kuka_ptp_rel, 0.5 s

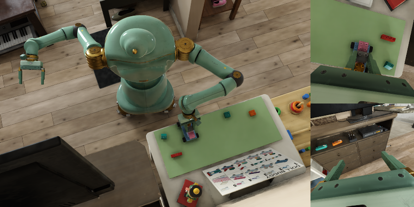R joints -47 17 93 107 -74 74 -86, 181 -641 155, 93 -12 -35, -9 -99 10, 110. L joints 109 54 -86 127 -148 111 48, 539 229 111, 40 9 -91, 22 -98 0, 31. Torso joints 143. Base. Camera 937 5 1635, -35 3 -94, 11 99 -1

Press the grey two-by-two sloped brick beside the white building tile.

R: PTP_REL {A1 0.00, A2 -0.05, A3 0.11, A4 -0.23, A5 0.16, A6 0.25, A7 -0.28}
L: PTP_REL {A1 1.04, A2 -0.06, A3 0.41, A4 0.36, A5 0.48, A6 0.98, A7 -0.30}
L: GRIP(0.0)
